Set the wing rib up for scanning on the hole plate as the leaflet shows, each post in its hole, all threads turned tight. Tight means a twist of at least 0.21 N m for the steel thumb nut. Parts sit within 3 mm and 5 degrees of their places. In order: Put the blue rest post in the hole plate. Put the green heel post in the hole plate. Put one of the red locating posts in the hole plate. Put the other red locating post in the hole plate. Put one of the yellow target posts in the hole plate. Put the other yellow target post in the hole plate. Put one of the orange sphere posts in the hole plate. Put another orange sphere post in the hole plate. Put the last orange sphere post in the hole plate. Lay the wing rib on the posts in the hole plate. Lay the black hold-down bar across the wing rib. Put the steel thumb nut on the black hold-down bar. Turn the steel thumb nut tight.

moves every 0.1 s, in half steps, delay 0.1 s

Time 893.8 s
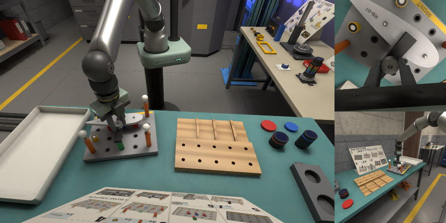C544 R458613348500600500564500577031e474519430

R499500502502612501500
R499500502502612501500
R499500502503612499500
R499500502501612498500
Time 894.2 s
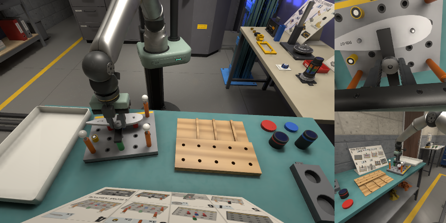C544 R458613348500600499600500493031e480519429

R499500502501612498500
R499500502501612498500e534512492
R500500500500614500500
R498500499500614500500
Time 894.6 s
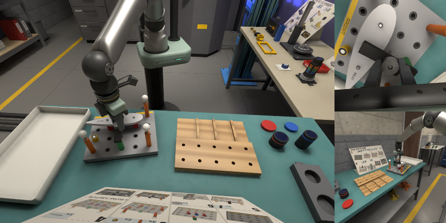C544 R458613348500600500561499421030e487521428

R498500499502614501500
R497500501502616501500
R500500500500618500500
R502500501500616500500
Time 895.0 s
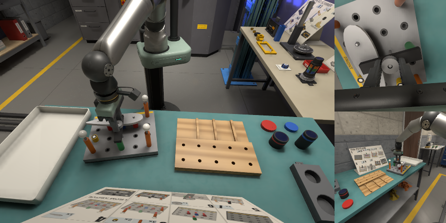C544 R458613348500600500481500402031e493524426

R500500500500614500500
R500500500500616500500
R500500500500616500500
R500500500500616500500
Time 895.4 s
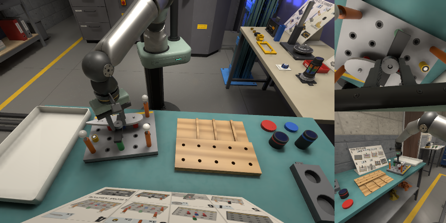C544 R458613348499600500414499449032e498528425

R500500500500590500500
R500500500500544500500
hold
hold
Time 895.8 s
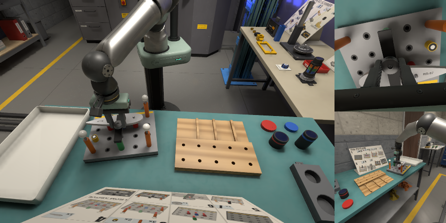C544 R458613348500600500400500497031e501530424

R500502500500504500519
hold
hold
hold
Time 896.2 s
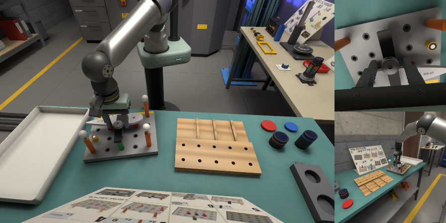C544 R458613348500600500400500499050e500530424

R500494500
R500474500e505494504
R498446499
R501414492
R500390481
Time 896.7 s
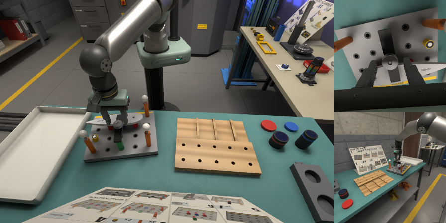C544 R458608348500600500400500499050e501529425

R501386471
R500396466
R500418475
R500442487
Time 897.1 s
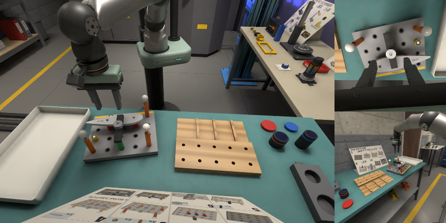C544 R458584343500600500400500499050e494525426

R499470496
R501492498500500500500
hold
hold
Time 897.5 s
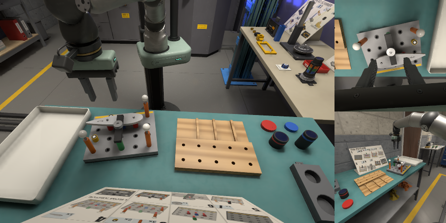C544 R458576341500600500400500499050e490526425

hold
hold
hold
hold
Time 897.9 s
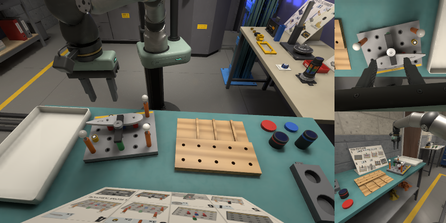C544 R458576341500600500400500499050e490526425

hold
hold
hold
hold
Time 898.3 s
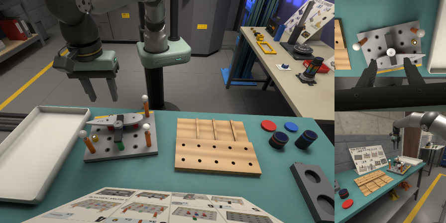C544 R458576341500600500400500499050e490526425

done
